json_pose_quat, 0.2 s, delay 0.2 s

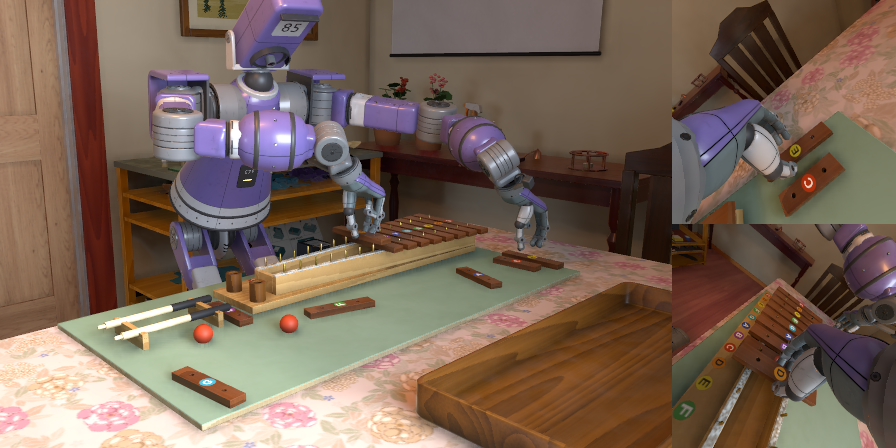R 483 49 104, 0 0 -100, -17 99 0, 23, tips 15 28 124, 24 67 125, 6 66 125, -10 43 56. L 617 416 56, 0 0 -100, 5 -100 0, 36, tips 15 -21 125, 24 -73 125, 6 -72 125, -10 -40 66. Base. Camera 1626 -759 448, -82 53 -23, 54 84 0
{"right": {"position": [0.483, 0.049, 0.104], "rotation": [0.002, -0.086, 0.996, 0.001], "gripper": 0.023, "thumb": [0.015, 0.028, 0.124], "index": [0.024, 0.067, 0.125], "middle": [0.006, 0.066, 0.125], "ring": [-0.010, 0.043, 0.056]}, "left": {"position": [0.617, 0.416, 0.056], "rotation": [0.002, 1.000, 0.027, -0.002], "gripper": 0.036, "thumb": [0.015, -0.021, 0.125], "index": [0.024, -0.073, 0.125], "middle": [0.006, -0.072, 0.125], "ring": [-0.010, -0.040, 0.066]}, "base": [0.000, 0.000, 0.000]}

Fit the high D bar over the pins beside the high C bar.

{"right": {"gripper": 0.009, "thumb": [0.016, 0.040, 0.121], "index": [0.023, 0.062, 0.124], "middle": [0.006, 0.060, 0.123], "ring": [-0.010, 0.043, 0.055]}, "left": {"position": [0.618, 0.424, 0.043], "rotation": [0.001, 0.996, 0.090, -0.002], "index": [0.024, -0.072, 0.125]}}
